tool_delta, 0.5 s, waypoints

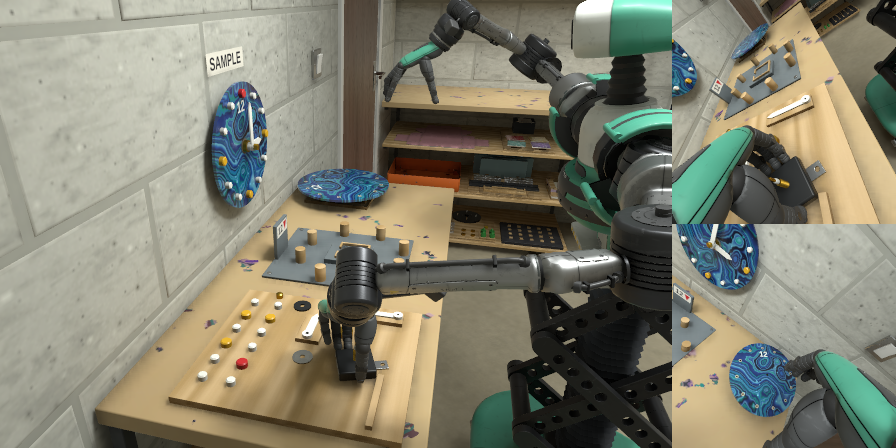R 188 233 1251, 0 100 0, -97 0 25, 96, tips 15 -12 123, 21 106 124, 4 106 125, -13 107 122, -28 104 102. L 33 496 600, 1 100 0, 7 0 -100, 53, tips 16 -9 125, 21 -76 125, 4 -76 125, -12 -75 122, -28 -73 109. Base. Camera 528, 0 42 91, 100 0 0

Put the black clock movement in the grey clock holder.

R500500500 L500500483500500497483t500475497i500514498m501509498r500503499l500502500 B500500500
